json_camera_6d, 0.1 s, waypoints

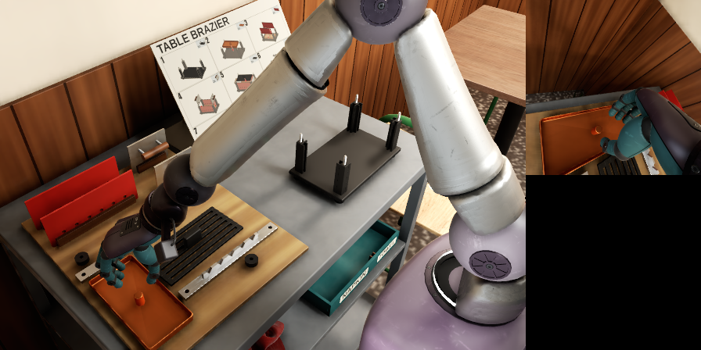R -217 175 816, 0 76 66, -100 2 -2, 39, tips 15 20 124, 21 73 125, 4 74 125, -12 74 122, -27 77 109. Base. Camera 738, 0 -76 -65
{"arm": {"position": [-0.217, 0.175, 0.816], "rotation": [0.032, 0.655, -0.755, -0.999, 0.020, -0.025], "gripper": 0.039, "thumb": [0.015, 0.020, 0.124], "index": [0.021, 0.073, 0.125], "middle": [0.004, 0.074, 0.125], "ring": [-0.012, 0.074, 0.122], "little": [-0.027, 0.077, 0.109]}, "base": [0.000, 0.000, 0.000]}

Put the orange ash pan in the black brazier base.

{"arm": {"position": [-0.216, 0.179, 0.813], "rotation": [0.032, 0.655, -0.755, -0.999, 0.020, -0.025], "gripper": 0.038, "thumb": [0.015, 0.020, 0.124], "index": [0.021, 0.074, 0.125], "middle": [0.004, 0.073, 0.125], "ring": [-0.012, 0.074, 0.122], "little": [-0.027, 0.076, 0.109]}, "base": [-0.001, 0.000, 0.000]}
